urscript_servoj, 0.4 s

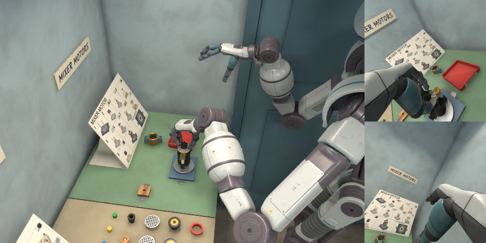R joints 39 6 -23 135 0 -89 24, 627 -8 423, 54 21 -81, 82 9 57, 119, tips 21 -14 152, 30 130 154, 6 130 154. L joints 33 47 -31 122 26 -80 44, 622 242 163, 7 1 -100, -100 -1 -7, 35, tips 22 -31 153, 33 -85 154, 9 -86 154. Torso joints 556. Base. Camera 86 1158 1156, 40 -66 -63, -85 -52 1
servoj([0.6759, 0.0962, -0.3991, 2.3522, 0.0076, -1.5453, 0.4125]) # right
rq_move(0) # right
set_thumb([0.021, -0.014, 0.152]) # right
set_index([0.030, 0.130, 0.154]) # right
set_middle([0.006, 0.130, 0.154]) # right
servoj([0.5836, 0.8188, -0.5405, 2.1327, 0.4611, -1.4049, 0.7766]) # left
rq_move(181) # left
set_thumb([0.022, -0.031, 0.153]) # left
set_index([0.033, -0.085, 0.154]) # left
set_middle([0.009, -0.086, 0.154]) # left
set_torso([0.556])
set_base([0.000, 0.000, 0.0000])

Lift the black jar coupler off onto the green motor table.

set_middle([0.006, 0.130, 0.155]) # right
servoj([0.5771, 0.8209, -0.5380, 2.1305, 0.4617, -1.3935, 0.7763]) # left
rq_move(188) # left
set_thumb([0.022, -0.033, 0.153]) # left
set_index([0.033, -0.083, 0.154]) # left
set_middle([0.009, -0.083, 0.154]) # left
set_base([0.000, 0.000, 0.0004])
